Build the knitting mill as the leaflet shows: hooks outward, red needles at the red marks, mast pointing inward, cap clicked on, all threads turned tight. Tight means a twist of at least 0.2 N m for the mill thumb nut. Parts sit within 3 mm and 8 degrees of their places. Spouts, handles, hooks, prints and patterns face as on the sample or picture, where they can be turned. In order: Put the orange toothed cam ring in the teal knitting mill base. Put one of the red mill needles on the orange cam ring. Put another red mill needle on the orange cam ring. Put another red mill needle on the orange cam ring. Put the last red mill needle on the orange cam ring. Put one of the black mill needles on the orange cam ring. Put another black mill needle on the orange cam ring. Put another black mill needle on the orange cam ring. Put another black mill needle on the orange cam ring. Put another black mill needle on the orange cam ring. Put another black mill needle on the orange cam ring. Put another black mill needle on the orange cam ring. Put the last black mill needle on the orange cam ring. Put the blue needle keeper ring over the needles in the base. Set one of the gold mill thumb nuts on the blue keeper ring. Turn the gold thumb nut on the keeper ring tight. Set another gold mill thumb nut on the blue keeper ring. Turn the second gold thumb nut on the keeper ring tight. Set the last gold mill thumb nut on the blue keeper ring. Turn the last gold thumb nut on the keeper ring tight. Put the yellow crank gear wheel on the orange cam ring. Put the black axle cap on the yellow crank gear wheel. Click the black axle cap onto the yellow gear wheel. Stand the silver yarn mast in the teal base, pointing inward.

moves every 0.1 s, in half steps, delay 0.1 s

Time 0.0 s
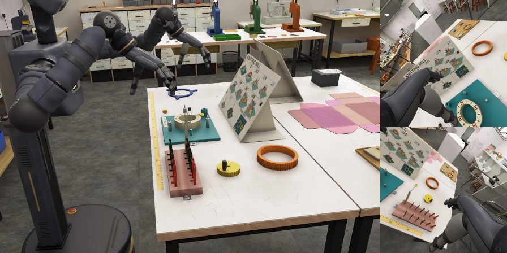C525 R470582486500600500600500506096t515488623i521606624m504606625r487607622l472604602e396582444 L500588583500600500400500494096t515512623i521394624m504394625r487393622l472396602e443577647

hold
Lm500502500
Li498500500m500519499r500511501l500502501
Li496500500m500544485r500542494l502524507
Li495500500m502554462r502563467l506554496
Lm502539457r503549448l507560468
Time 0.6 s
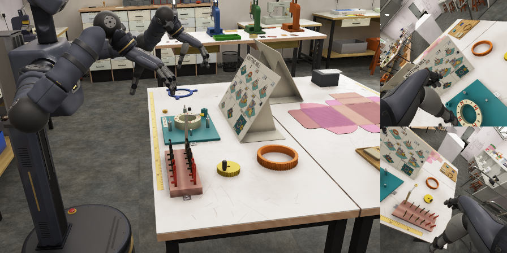C525 R470582486500600500600500506096t515488623i521606624m504606625r487607622l472604602e396582444 L500588583500600500400500494085t515512623i518395624m504430616r487425619l473412608e443577647

Li498500500m502516470l505537455
Ll501510466
Lm500501494
Lm500500496r500500498l500498495
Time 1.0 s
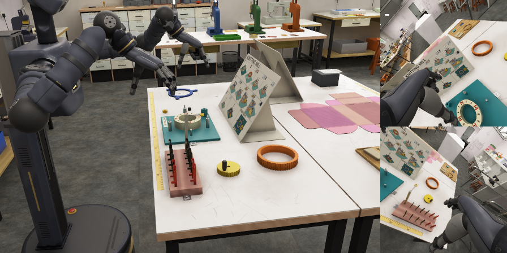C525 R470582486500600500600500506096t515488623i521606624m504606625r487607622l472604602e396582444 L500588583500600500400500494071t515512623i515395624m506456578r490460571l478462564e443577647

Rm500498500 Lr500499496l501499497
Ri498500500m500481499r500489501l500498501
Ri496500500m500456485r500458494l502476507 Lr500500498l500500499
Ri495500500m502446462r502437467l506446496 Lr500500499
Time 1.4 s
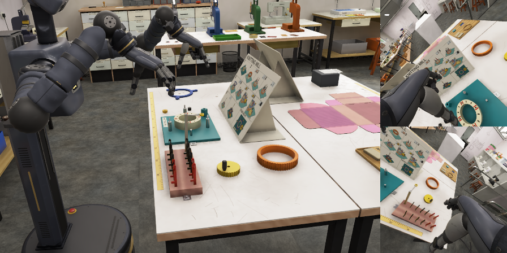C525 R470582486500600500600500506096t515488623i520606624m504593625r487598623l472602604e396582444 L500588583500600500400500494072t515512623i515394624m506456575r490460567l479461560e443577647

Rm502461457r503451448l507440468
Ri498500500m502484470l505463455
Rl501490466
Rm500499494
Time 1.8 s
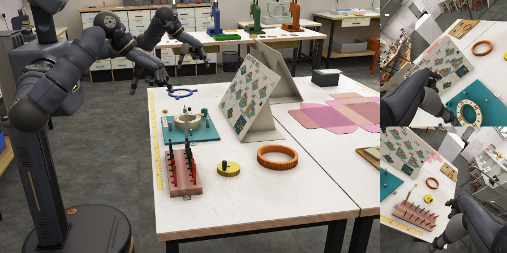C525 R470582486500600500600500506072t515488623i516605624m506544579r490540572l479537569e396582444 L500588583500600500400500494072t515512623i515394624m506456575r490460566l479461560e443577647

Rm500500496r500500498l500502495
Rm500500497r500501496l501501497 B500500497
Rr500501496 B500500489
Rr500500498l500500499 B500500478
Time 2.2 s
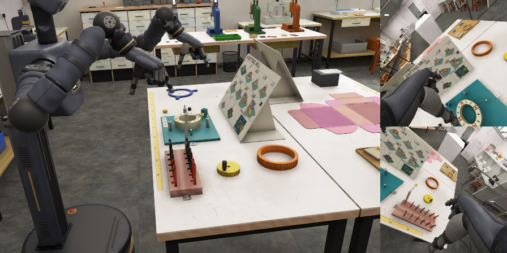C525 R469582485500600500600500505072t515488623i515606624m506544575r490540568l479539560e396582444 L500588583500600500400500495072t515512623i515394624m506456575r490460566l479461560e443577646

R498500497r500500499 B500500467
B500500457
L500500496 B500500448
L498500497 B500500440
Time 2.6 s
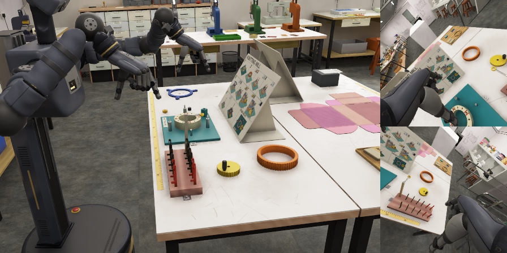C525 R459582473500600500600500494072t515488623i515606624m506544574r490540566l479539560e384582440 L500588566500600500400500506072t515512623i515394624m506456575r490460566l479461560e449577637

R497500499 B500500434
L499498498 B500500428
B500500424
B500500422
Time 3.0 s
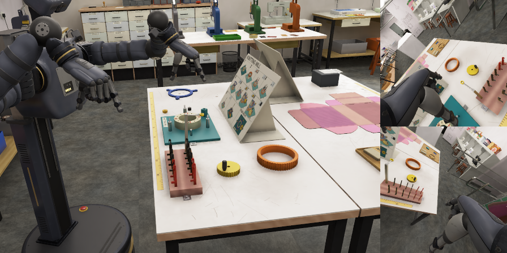C525 R435582452500600500597500474072t515488623i515606624m506544574r490540566l479539560e356582435 L494588534500600500403500526072t515512623i515394624m506456575r490460566l479461560e459577616

B500500421
R498498501 B500500422
B500500424
B500500428
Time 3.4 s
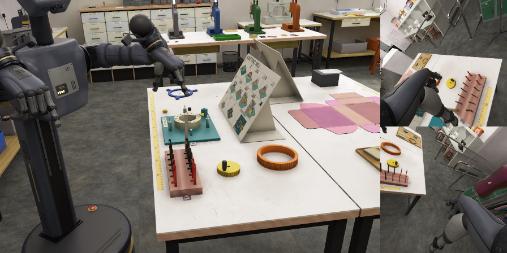C525 R403582435500600500588500452072t515488623i515606624m506544574r490540566l479539560e322582437 L480588501500600500412500548072t515512623i515394624m506456575r490460566l479461560e465576588

B500500432
B500500439
B500500447
R503500501 L502500503 B500500456
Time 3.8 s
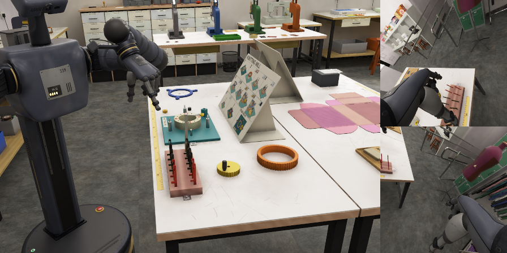C525 R373582426500600500576500435072t515488623i515606624m506544574r490540566l479539560e294582446 L462588476500600500424500564072t515512623i515394624m506456575r490460566l479461560e465576563

B500500466
B500500476
R504500502 B500500487
L502500503 B502500496
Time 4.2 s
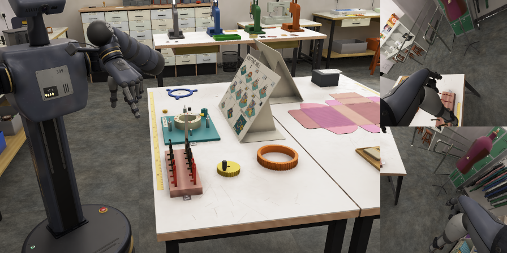C525 R359582424500600500570500428072t515488623i515606624m506544574r490540566l479539560e280582452 L452588466500600500430500571072t515512623i515394624m506456575r490460566l479461560e463576551

B509500501
R504500500 B520500501
B531500500
B541500500
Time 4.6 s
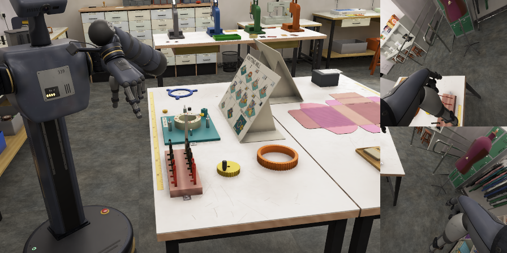C525 R363581421500600500570500428072t515488623i515606624m506544574r490540566l479539560e282582450 L455587463500600500430501572072t515512623i515394624m506456575r490460566l479461560e465577547

R504502495 B550500500
B557500500
B561500500
B564500500
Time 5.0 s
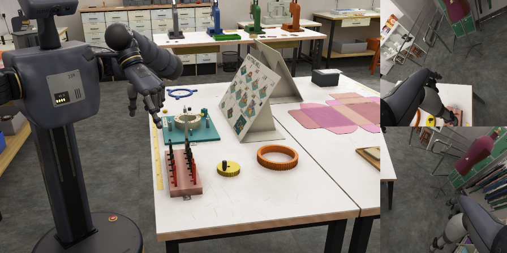C525 R379582405500600500570500428072t515488623i515606624m506544574r490540566l479539560e297582435 L472588446500600500430500572072t515512623i515394624m506456575r490460566l479461560e480577532

L502500499 B566500500
B566500500
B563500500
B559500500
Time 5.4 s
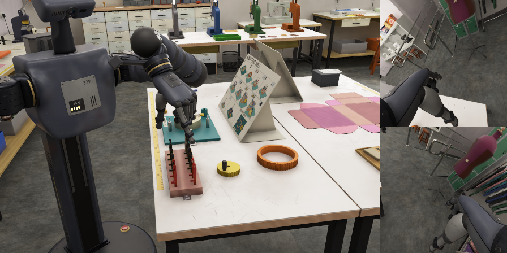C525 R399582384500600500570500428072t515488623i515606624m506544574r490540566l479539560e317582414 L492588425500600500430500572072t515512623i515394624m506456575r490460566l479461560e500577512

B552500500
B544500500
B535500500
B525500500
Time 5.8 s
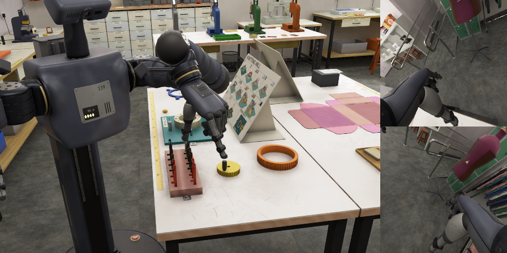C525 R414582368500600501570501428072t515488623i515606624m506544574r490540566l479539560e333582398 L507588409500600500430500572072t515512623i515394624m506456575r490460566l479461560e516577495

B514500500
B504500502
B500500507
B499500516
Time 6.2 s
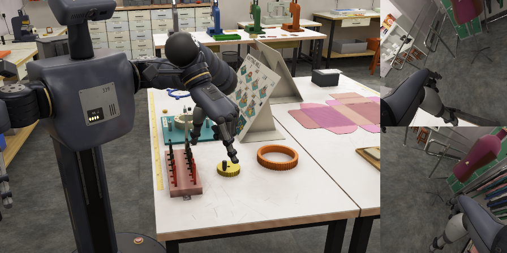C525 R418582364500600501570501429072t515488623i515606624m506544574r490540566l479539560e338582392 L511588406500600500430500571072t515512623i515394624m506456575r490460566l479461560e521577490

B500500525
R506502498 L507504500 B500500534
B500500541
R504500502 B500500549
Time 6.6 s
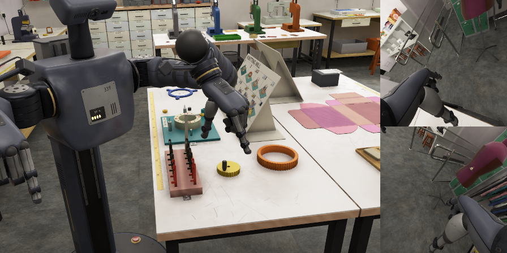C525 R431582366500600500576500435072t515488623i515606624m506544574r490540566l479539560e346582388 L520588415500600500424500565072t515512623i515394624m506456575r490460566l479461560e523577499

B500500555
L499498503 B500500562
B500500567
L502500503 B500500572
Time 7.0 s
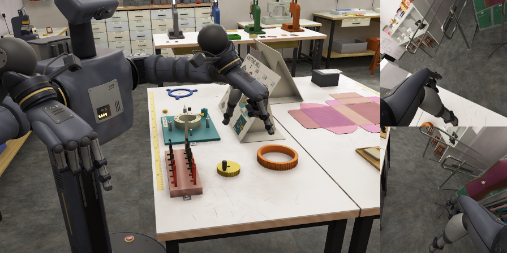C525 R457582373500600500586500449072t515488623i515606624m506544574r490540566l479539560e369582380 L536588437500600500414500551072t515512623i515394624m506456575r490460566l479461560e524577518

B500500576
R499498503 B500500579
B500500581
B500500582
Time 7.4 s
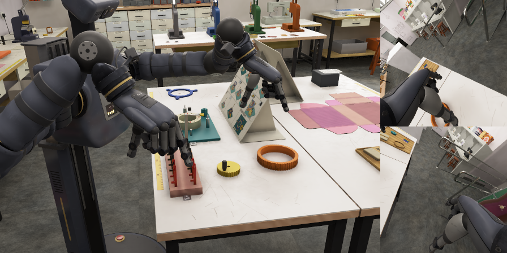C525 R489582389500600500595500470072t515488623i515606624m506544574r490540566l479539560e401582375 L551588470500600500405500530072t515512623i515394624m506456575r490460566l479461560e521577545

B500500582
B500500581
B500500579
B500500577
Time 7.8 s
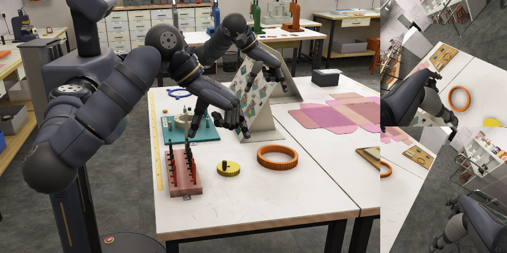C525 R518582413500600500600500494072t515488623i515606624m506544574r490540566l479539560e436582379 L558588507500600500400500506072t515512623i515394624m506456575r490460566l479461560e510577573

B500500573
B500500569
B500500563
B500500557
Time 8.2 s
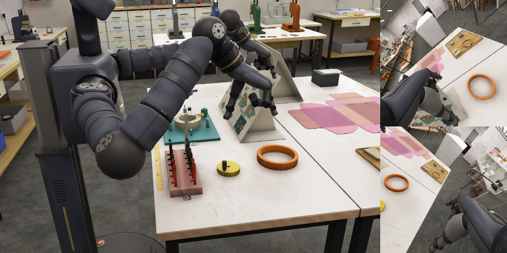C525 R538582440500600500599500516072t515488623i515606624m506544574r490540566l479539560e466582389 L556588540500600500401500484072t515512623i515394624m506456575r490460566l479461560e495577595

B500500550
L501500497 B500500543
R499500498 B500500535
B500500527
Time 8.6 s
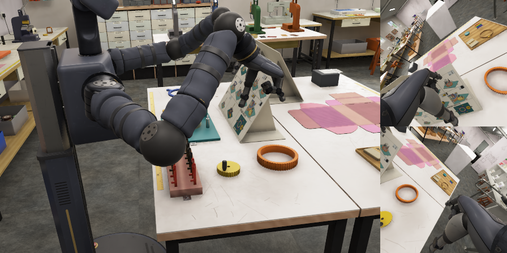C525 R547582460500600500595500530072t515488623i515606624m506544574r490540566l479539560e485582400 L552588562500600500405500470072t515512623i515394624m506456575r490460566l479461560e482577608

R498500497 L499498498 B500500519
B500500510
L500498496
R501500497
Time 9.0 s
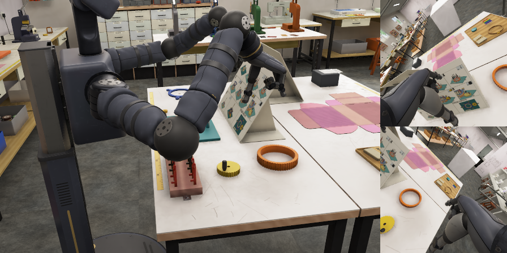C525 R550582467500600500594500535072t515488623i515606624m506544574r490540566l479539560e492582405 L549588569500600500406500465072t515512623i515394624m506456575r490460566l479461560e476577612

hold
hold
hold
hold
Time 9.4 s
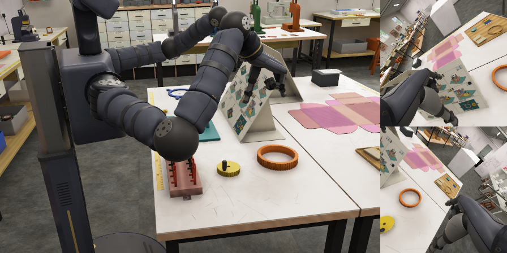C525 R550582467500600500594500535072t515488623i515606624m506544574r490540566l479539560e492582405 L549588568500600500406500465072t515512623i515394624m506456575r490460566l479461560e476577612

L501506494500498500500
L505518482497494499500e503502493
L512538466493488497500e507504486
L518556450492482495500e509512477
